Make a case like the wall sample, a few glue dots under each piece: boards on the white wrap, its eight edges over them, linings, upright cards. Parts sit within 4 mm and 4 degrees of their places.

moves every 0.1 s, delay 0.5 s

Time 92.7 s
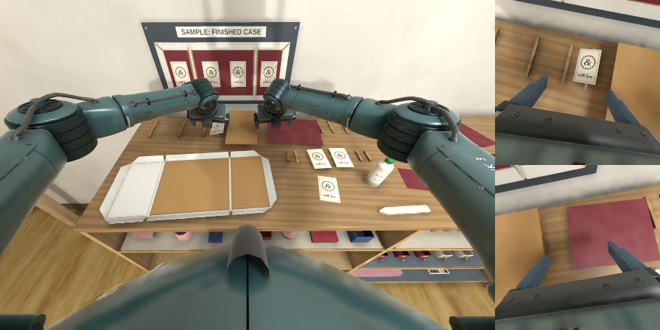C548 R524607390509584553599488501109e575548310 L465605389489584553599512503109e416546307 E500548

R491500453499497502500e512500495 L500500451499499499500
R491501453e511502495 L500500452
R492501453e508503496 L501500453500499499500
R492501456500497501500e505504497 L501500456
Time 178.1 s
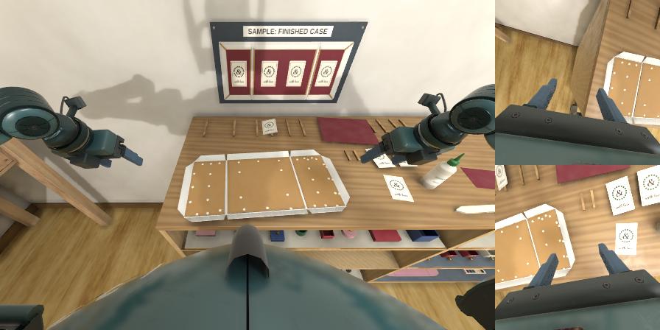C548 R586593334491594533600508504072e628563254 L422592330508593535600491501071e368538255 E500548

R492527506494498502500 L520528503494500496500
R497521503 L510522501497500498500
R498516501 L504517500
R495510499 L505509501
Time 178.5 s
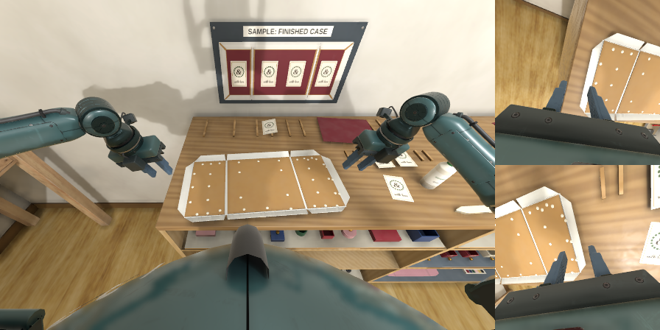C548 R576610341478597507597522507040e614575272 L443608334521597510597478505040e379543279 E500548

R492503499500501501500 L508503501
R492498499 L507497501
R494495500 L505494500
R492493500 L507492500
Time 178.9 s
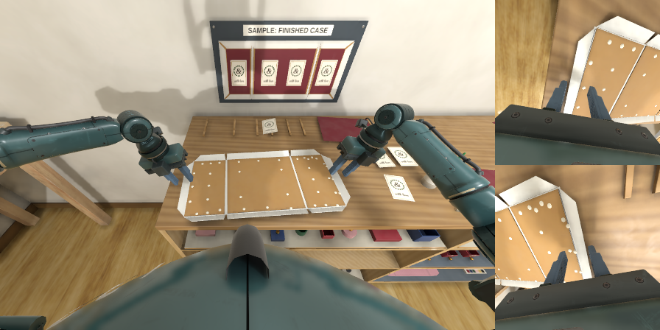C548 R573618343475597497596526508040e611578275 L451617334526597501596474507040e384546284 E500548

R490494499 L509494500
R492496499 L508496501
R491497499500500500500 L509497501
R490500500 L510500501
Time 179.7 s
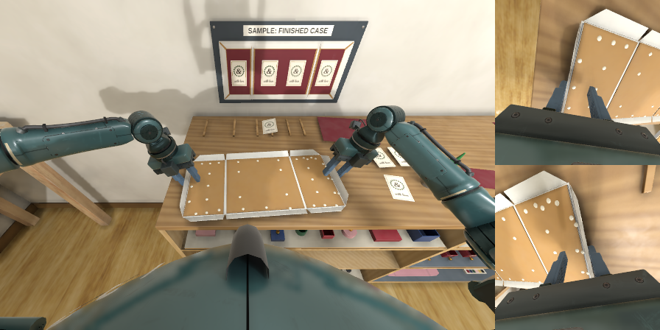C548 R567618343474597498596526507040e609579276 L457617335526597502596474507040e386546287 E500548

R498505500 L502505500
hold
R498503500
R498496500 L501495500
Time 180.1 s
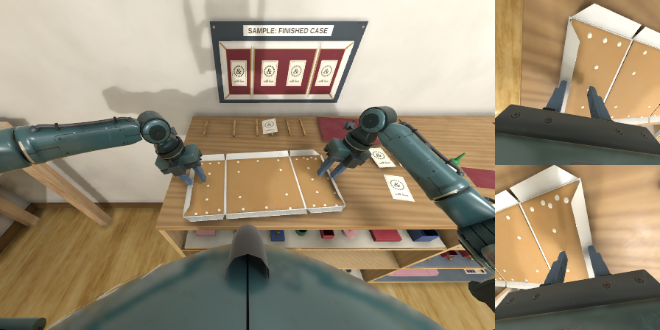C548 R563619342474597498596526507040e607580277 L461618335526597502596474507040e389547290 E500548

R499488500 L501487500
R500481500 L499480500
R501480499 L499480499e495489497
R501488499 L499488500e498492499
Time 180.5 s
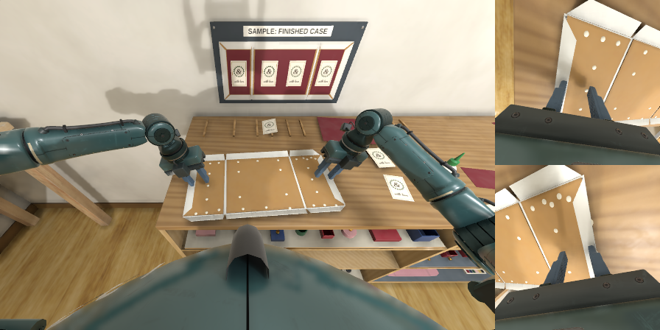C548 R562620343475597498596525507041e606581277 L463619336525597502596474507040e390548291 E500548

L500496500e500497500
Le500499500
hold
R500500500
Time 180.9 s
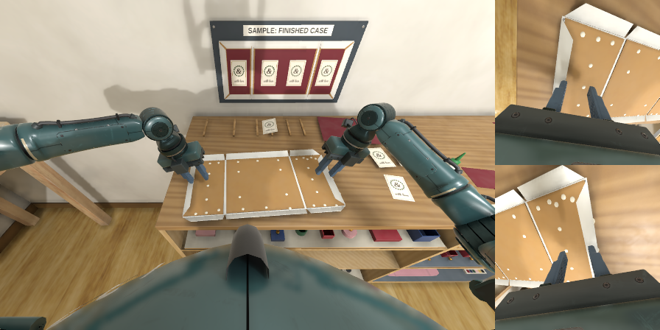C548 R561614342474597498596526507040e607579278 L462613335526597502596474507040e389545290 E500548

hold
hold
hold
R499503500 L495501500
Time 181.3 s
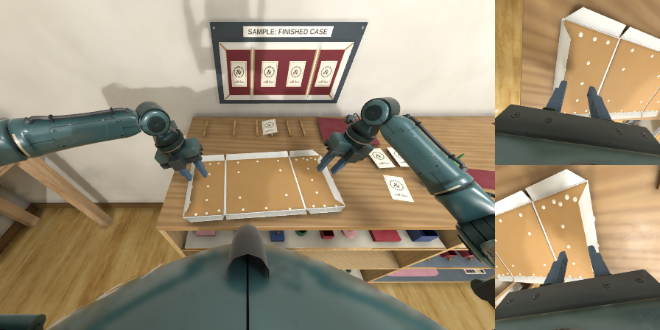C548 R561613342474597498596526507040e607579278 L462612335526597502596474507040e389545290 E500548

R498506500 L488502498
R497510499 L478503496
R498512499 L472504495
R499514500 L477511496
R500514500 L487518498
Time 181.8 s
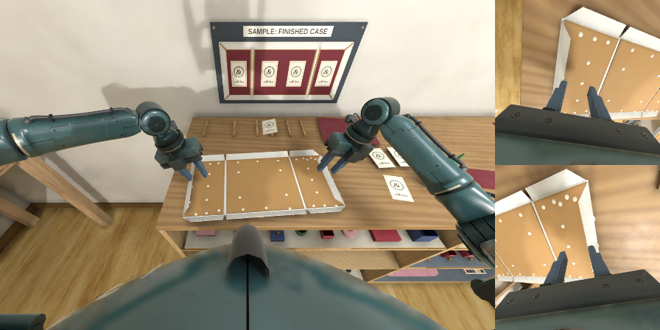C548 R561613342474597498596526507040e607579278 L462612335526597502596474507040e389544290 E500548

R500512501 L495518500
R500508501 L500514500
R500506500 L505508501
L509503501500500500500
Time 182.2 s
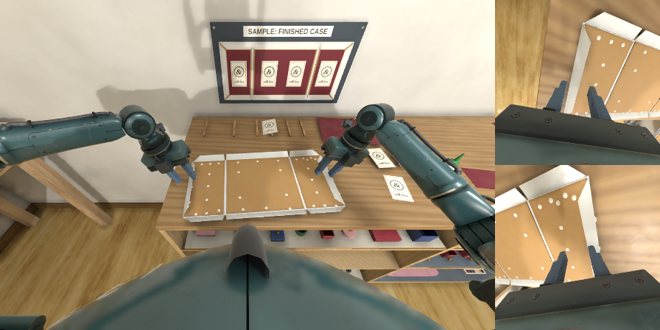C548 R561618342474597498596526507040e606581277 L452614334526597502596474507040e383545284 E500548

L508498501
L506495501
L505493501
L507494501
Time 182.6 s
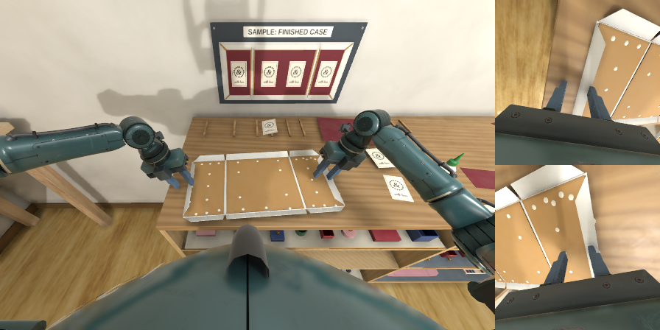C548 R561621342474597498596526507040e606581277 L451620334526597502596474507040e383547284 E500548

L509496501
L510498502
L511500502e506497507
L512503502
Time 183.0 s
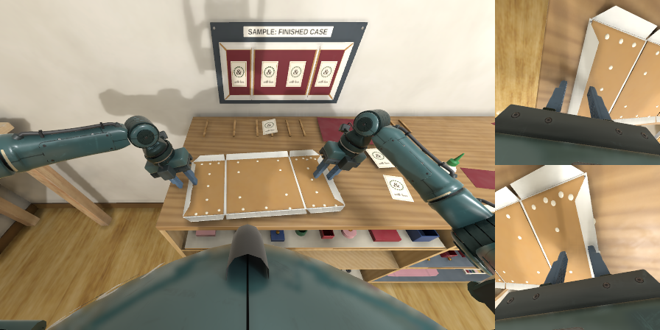C548 R561621342475597498596525507040e606581277 L454619334526597502596474507040e385548285 E500548

L514506502
L515508501
L510507501
L505506501
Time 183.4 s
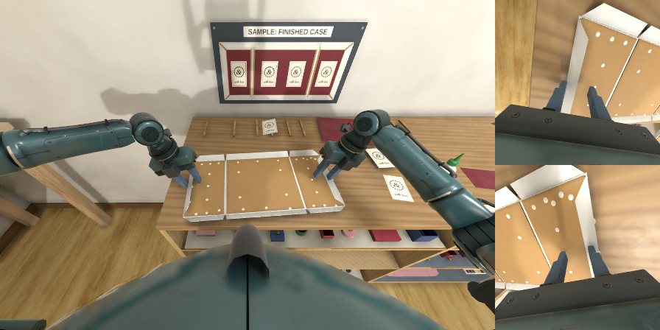C548 R561621342475597498596525507040e606581277 L458617334526597502596474507040e387547288 E500548

hold
hold
hold
L504504501
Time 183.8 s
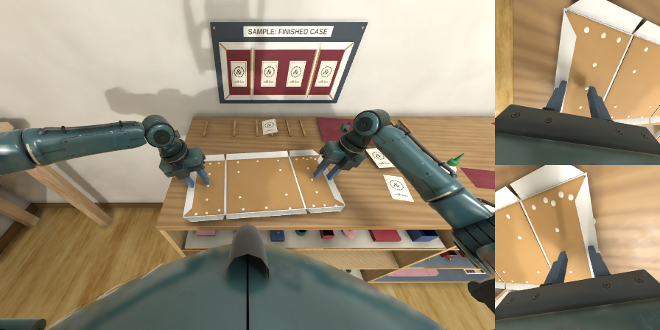C548 R561621343475597498597525507040e606581277 L463620335525597502596475507041e391548291 E500548

L504503501
L504502501
hold
hold
hold
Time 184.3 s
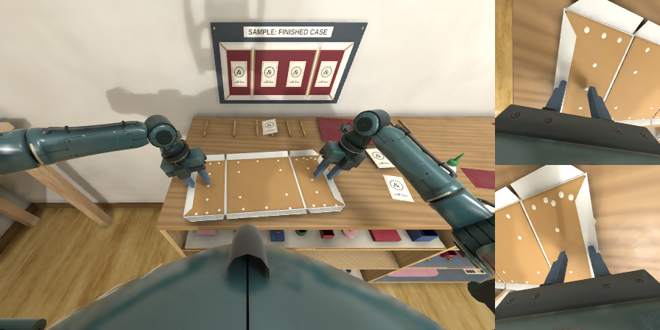C548 R561621343475597499597525507040e606581277 L463620335524597502597476508041e391548292 E500548

hold
hold
hold
hold
L503502500
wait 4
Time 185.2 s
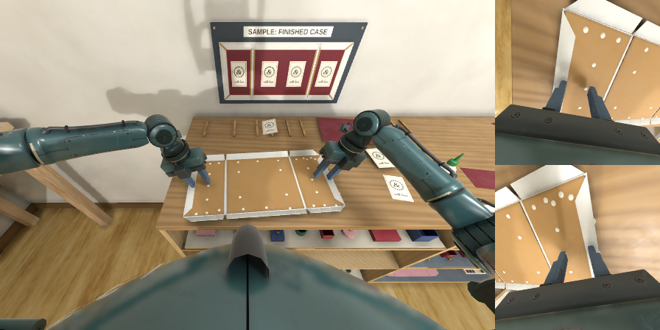C548 R561621343475597498596525507040e606581277 L464619335525597502597475507040e391548291 E500548

hold
hold
hold
L502501500
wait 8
L502501501
hold
L501500500
L501496500
R500502500 L500490500
R500487500 L500484501
R500472500 L499482501
R500475500 L499488500
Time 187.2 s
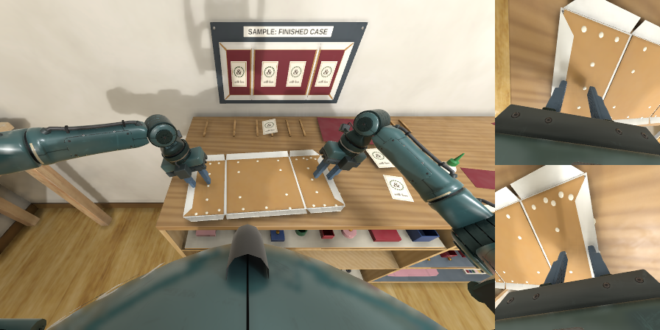C548 R561621342475597498596525507040e606581277 L464619335526597502596474507040e391548291 E500548

R500491499
R500499500
hold
L500500500
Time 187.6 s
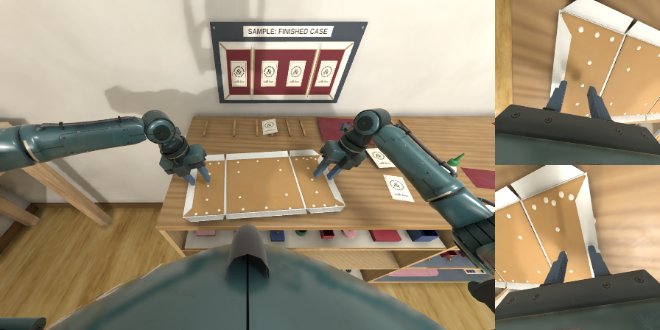C548 R561617342475597498596526507040e606579278 L464614334526597502596474507040e390546290 E500548

hold
hold
R500501497501495499500 L501500497501504501500
R499501493503490498500 L502500493503509503500
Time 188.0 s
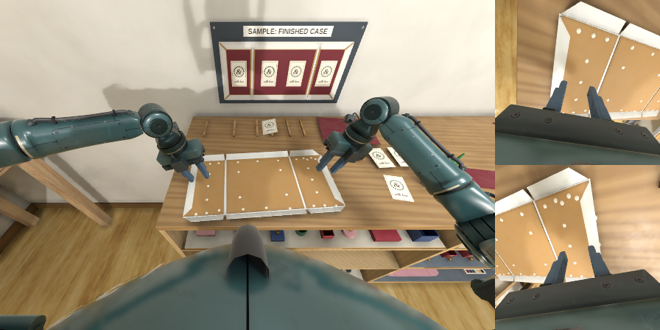C548 R561612342474597498596526507040e607579278 L464612334526597502596474507040e390545290 E500548

R498501487505483495500 L503501488505517505500
R498502483507476493500 L504501484506525507500e504495504
R497502480508471492500 L504501482507529509500e506492506
R497502478509469492500 L505501480507531510500
R497502478509468492500 L505501479507531510500
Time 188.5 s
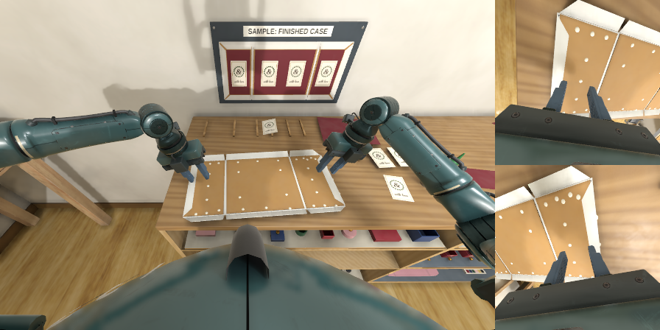C548 R560613341476597498596524515040e607579278 L464612333524597502597476500040e390545290 E500548

R497502478509468492500 L505500480508532509500
R496502479509469492500 L505501481508532509500
R496501479509469492500 L506501481508531509500
R496501479509468492500 L506501481508531510500e512492509
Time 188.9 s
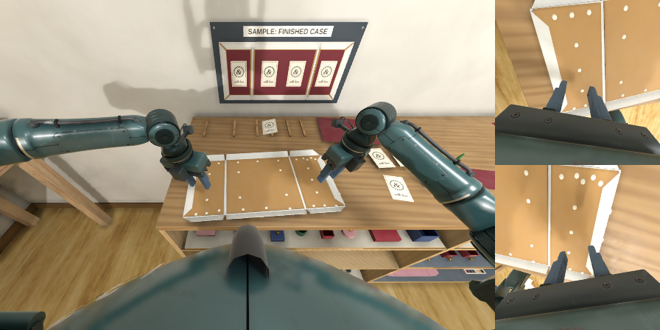C548 R559613334485599501586512549040e610578275 L466613327515599504593487465040e391543292 E500548

R496501479509469492500 L506500481508531510500
R496502480508470492500 L506500482507530509500
R496501483507473493500 L506500483506527508500
R497501487506480495500 L504500488505520506500
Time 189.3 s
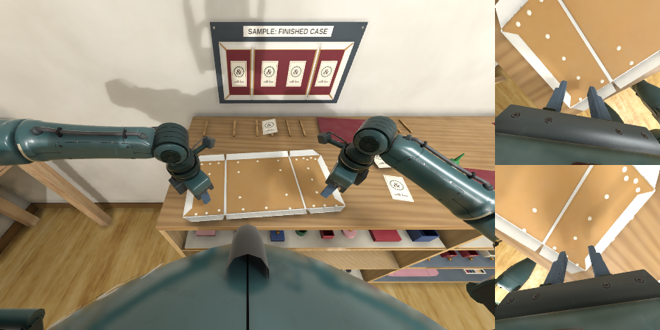C548 R558614324494599510554495584040e615576270 L468613318505599511566505425040e394542294 E500548

R498501491504487497500 L503500492503512504500
L502500497501506502500
hold
R500500500500500500500
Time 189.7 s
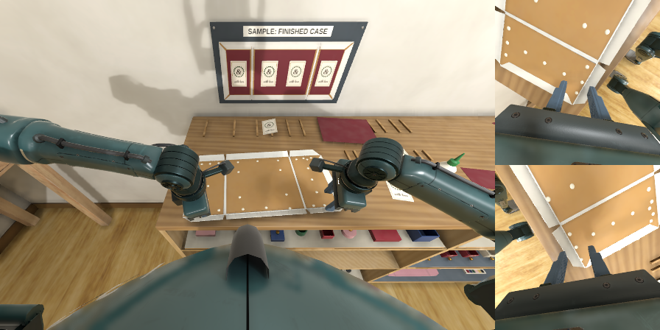C548 R556614315498597523505477597040e621572264 L471613309499597523519523405040e399539298 E500548

hold
hold
hold
R500507501 L499508498
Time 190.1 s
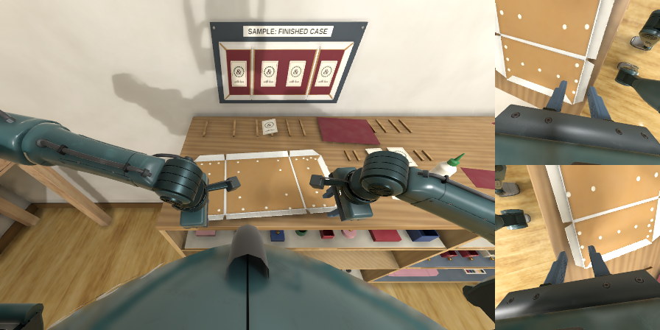C548 R556614313498597526492474596040e622571262 L472613307498597526507526404040e401538299 E500548

R500513502 L499515497
R499516502 L500518497
R499516502 L500516498
R499510506 L499510503
R500503509 L499503508
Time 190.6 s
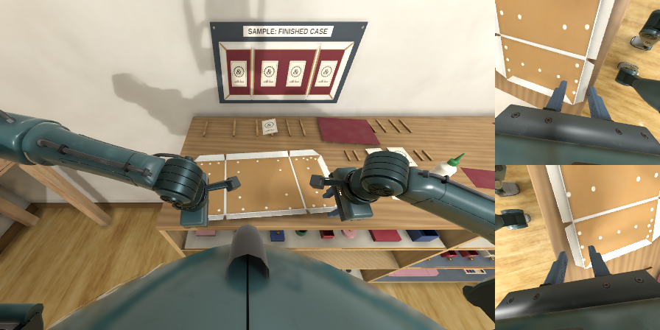C548 R556614312498597526492474596040e622570262 L472613307498597526507526404040e401538299 E500548

R500499510 L499498508
R500496508 L499495509
R499494505500500500500 L500494506e502492501
R499493505 L500493506
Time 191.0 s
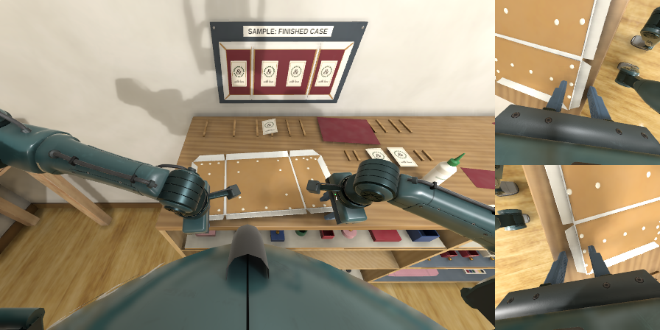C548 R555620313498597526492474596040e621573261 L471619306498597526507526404040e401543300 E500548

R500495508 L500495508
R500497510 L499498510
R499501511 L499501510
R499503511 L499503511
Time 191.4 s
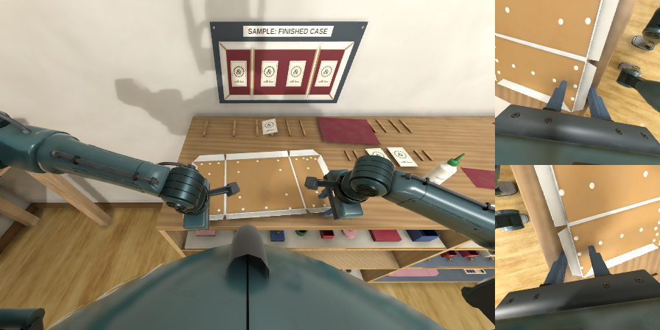C548 R555620316498597526492474596040e620573263 L471619309498597526507526404040e401542299 E500548

R499505510 L499505510
R500506509 L499506509
R500506506 L499506506
R500505503 L500505503
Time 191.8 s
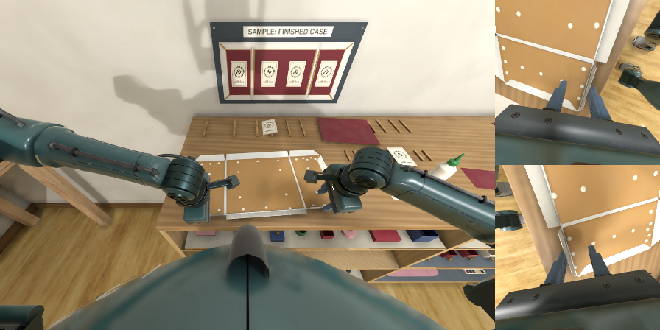C548 R555618320498597526492474596040e619573265 L471618312498597526507526404040e401540299 E500548

R500505502 L500505501
R500504502 L500504501
R500497501 L500497501
R500488501 L500488501
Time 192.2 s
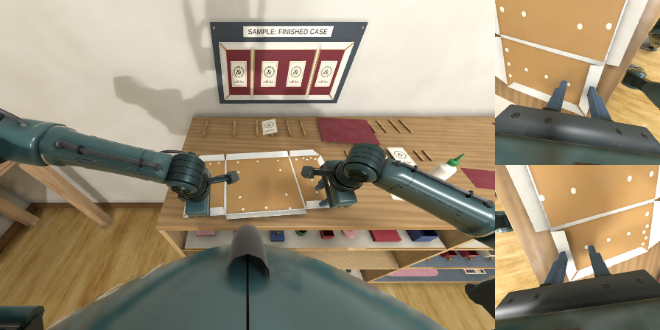C548 R555620324498597525492474596040e617575267 L471619316498597526507526404040e401540299 E500548

R500481500 L500481500
R500480499 L500480499
R500488499 L500488499
hold
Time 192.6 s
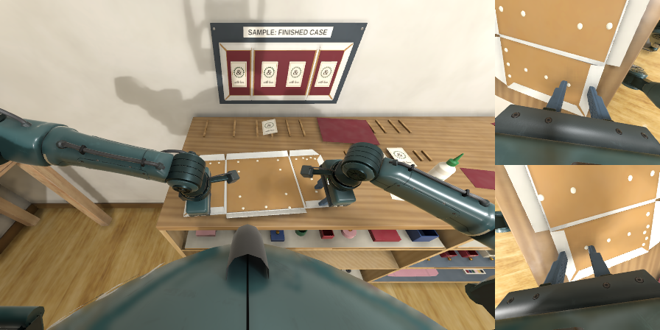C548 R555620325498597525492475597041e617575268 L471620317498597525507526404040e401540300 E500548

L500500500
hold
R500500500
hold
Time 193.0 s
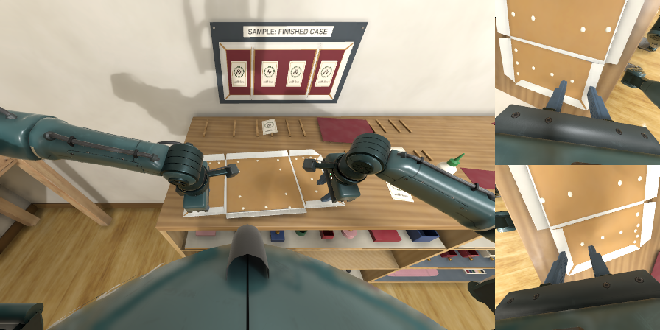C548 R555614325498597526492474596040e617573269 L470613317498597526507526404040e400537299 E500548

hold
R499500507498500500540 L499501507498500500540
R499500516496500500540 L499502516496500500540
R498501529493500500540 L498502529493500499540
R497502541491500499540 L497502540490500499540
R496502547489500499540 L496501547489500499540e513498507
R496502549488500499539 L496501549488500499539
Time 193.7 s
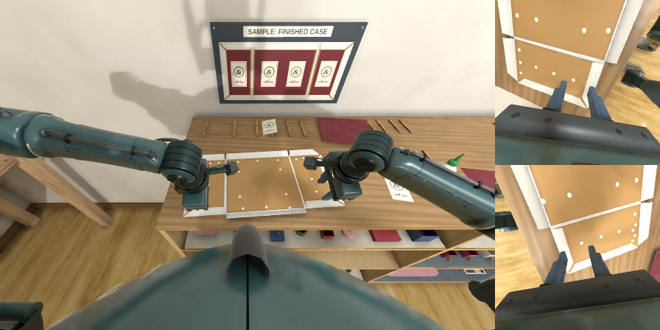C548 R554613326498597525492475597044e617573271 L470612318498597525507525403044e400537299 E500548

R496502549489500499500 L496500548489500499500
R496503547490500499500 L496502546489500499500
R498508536492500499500 L496508536492500499500
R499516524495500500500 L497515524495500500500
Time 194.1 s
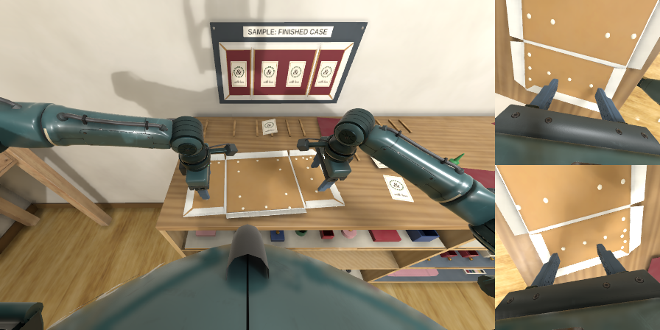C548 R553614339499599514492486599075e610574279 L469613331499599514507514401075e401537300 E500548

R500519512498501500500 L498518512
R501517503 L500517504
R501511496 L500511496500500500500
R501504491 L500503491
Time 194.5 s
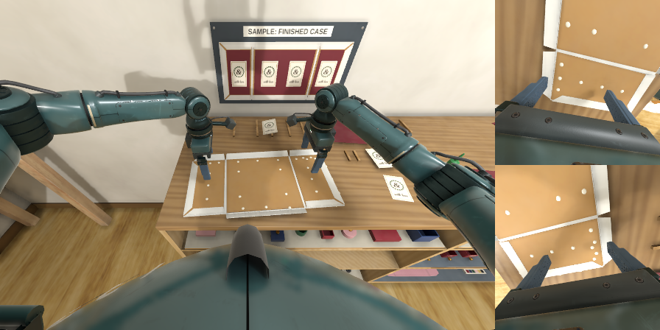C548 R551616360500600495492505600110e589569298 L468615353501600495507495400110e414541306 E500548

R501497492 L500497492
R500494494 L500493495e497492500
R500493495 L501492496
R501494494 L500493494
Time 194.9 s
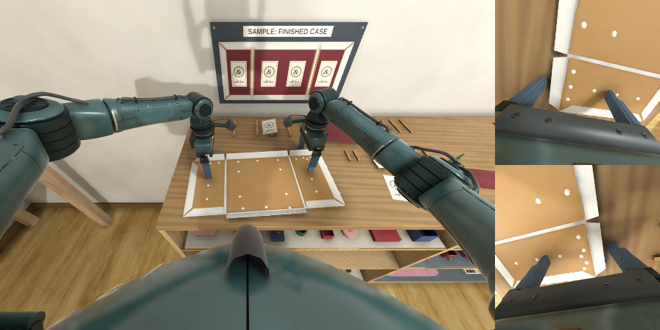C548 R551622362500600492493508599110e585570300 L468621355501600493507493401110e417545307 E500548

R501495493 L500496492
R500497491 L501497491
R501500489 L501500490
R501503489 L501503489
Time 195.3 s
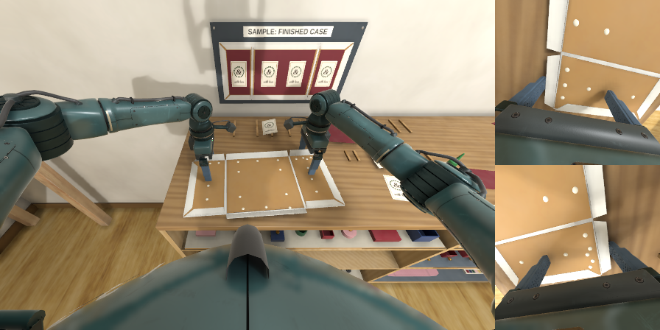C548 R551621360500600493493507599110e587571298 L468620353501600493507493401110e415544307 E500548

R500506490 L501506489
R500508491 L501508491
R501508494 L500508494500500500500
R501506497 L500506497
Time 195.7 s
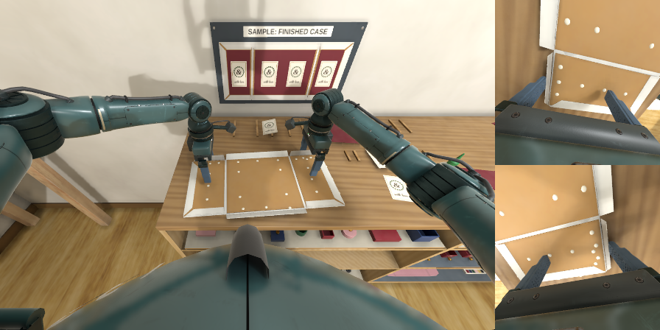C548 R552619356500600493493507599110e590571297 L468618349501600493507493401110e413542306 E500548

hold
R500503498
R500496498 L500495499
R500487498 L500486499
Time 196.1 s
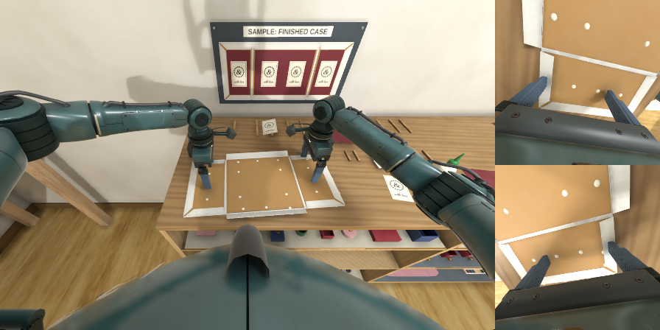C548 R552622352500600493493507600110e593573294 L468621345501600493507493400110e411543305 E500548

R500479500 L500479500
R500479501 L500479500
R500487501 L500487501
hold
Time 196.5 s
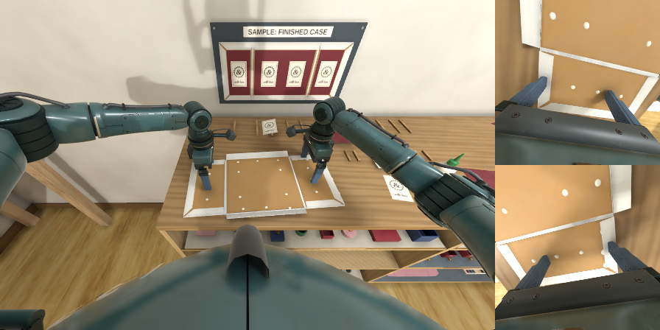C548 R552622352500600494493506600110e594574293 L468621345501600494507494400110e411543305 E500548

R500499500 L500500500
hold
hold
hold
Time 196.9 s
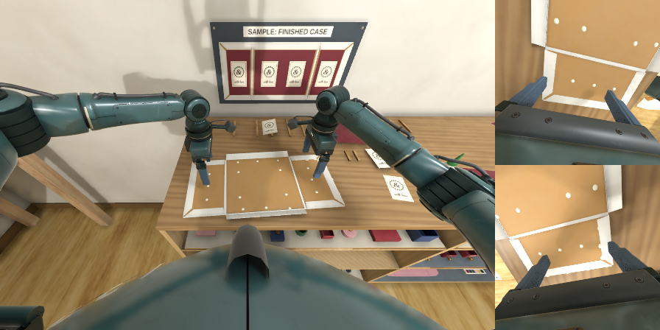C548 R552614352500600493493507600110e594571295 L468613345501600493507493400110e410540305 E500548

R497500501 L505501495501500500460
R493500503 L510501489503500500460e501496501
R486501505 L519501480506500500460e502493501
R479501506 L526501472508500501460
R473501508 L531501466508500501460
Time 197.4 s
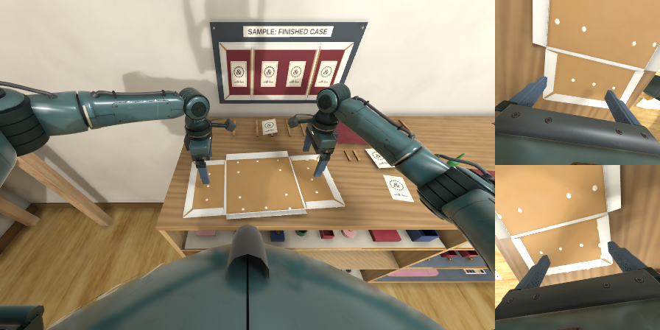C548 R552614352500600493493507599110e594571295 L468613345501600493507493401110e410539304 E500548

R468501510 L533501464509500501460
R466501511e472493514 L534501463509500500467
R468502511 L533500464509499500500
R473505509 L533500463509499501500
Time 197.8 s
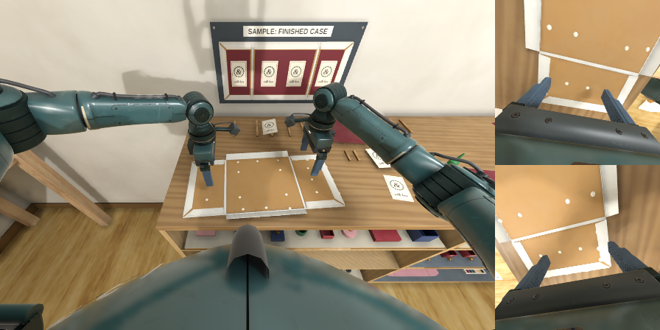C548 R549613353500600493493507599110e591570296 L473613340501600498507498400091e410537305 E500548

R479509507 L532502465509500501500
R489514504 L525508473507500500500
R496517501 L516515482504500500500
R500515500 L507517492502500500500
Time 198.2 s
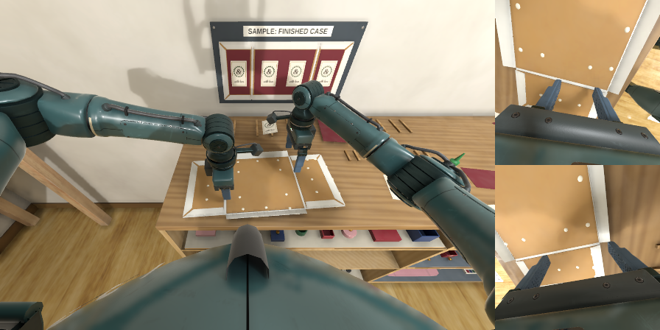C548 R536614357500600493493507599110e580569302 L487613324499599512507512401055e416536307 E500548

R500510499 L502516500
R500505495 L500509506
R501501491 L499503509
R501497492 L499499509e499495500
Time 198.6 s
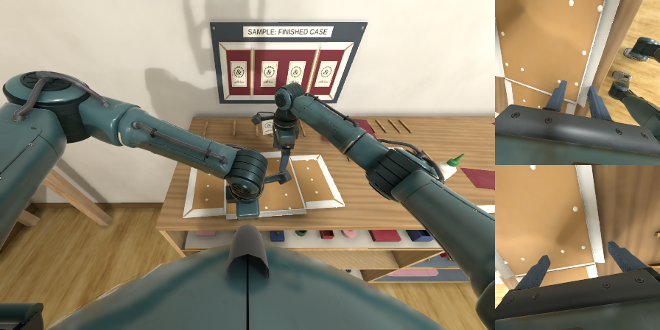C548 R527618360501600493493507599110e571569304 L499615310498597524507525403040e430538311 E500548

R500494495 L499496508
R501493496 L499494506
R501493494 L499493507
R501495492 L499495508
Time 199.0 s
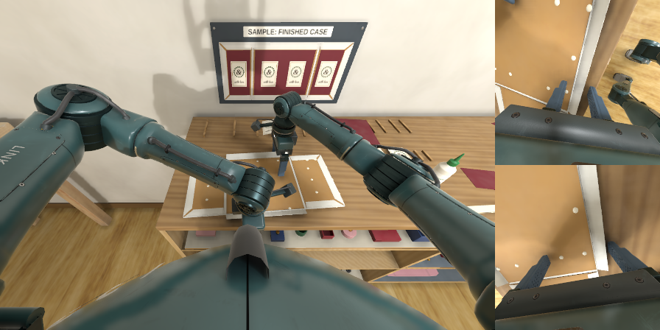C548 R527623359501600493493507600110e573572303 L501620309498597526507526404041e433542311 E500548

R500498490 L499498509
R501501489 L499500511
R501503489 L499503511
R501506490 L499505510
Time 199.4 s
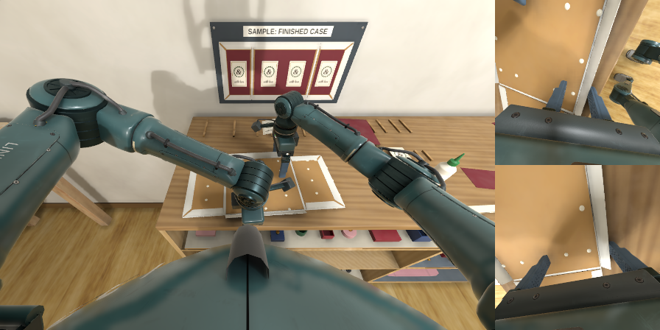C548 R527620356500600493493507600110e575572302 L501619312498597526507526404040e433539311 E500548

R500508491 L499506509
R500507494 L500506506
R500506497 L500506503
hold
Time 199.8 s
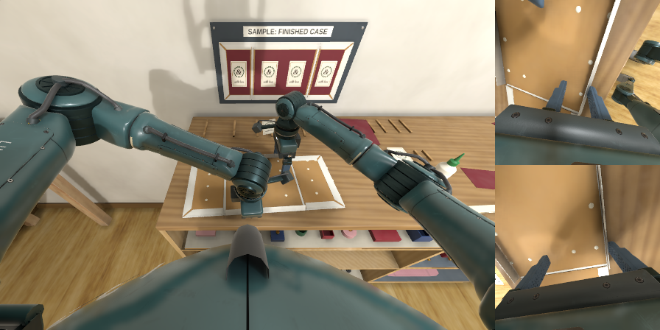C548 R527619352500600493493507600110e578574300 L501618316498597526507526404040e431539311 E500548

R500503499 L500504502
R500495499498499500500 L500497502
R500486499 L500488502
R500479500 L500481501
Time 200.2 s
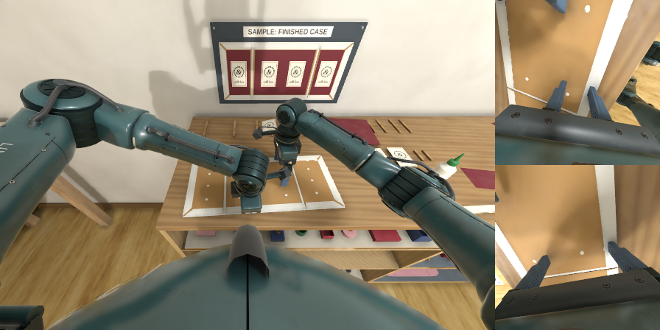C548 R527622349500600494493506600110e579576299 L500620319498597526507526404041e431540311 E500548

R500479500e503487506 L500480499
R500487501e503489505 L500488499
hold
hold
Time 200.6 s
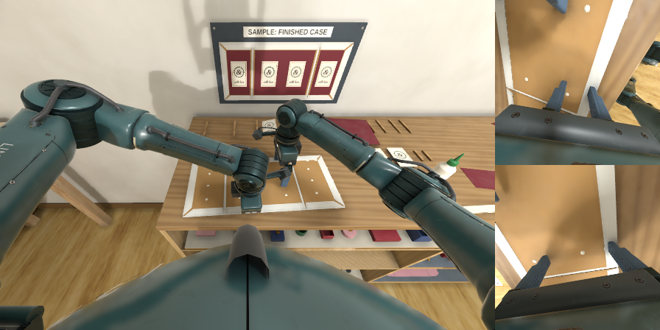C548 R527621349500600494492506600110e579575299 L500619319498597525507525404040e431540311 E500548

hold
hold
B500499500
B500496500
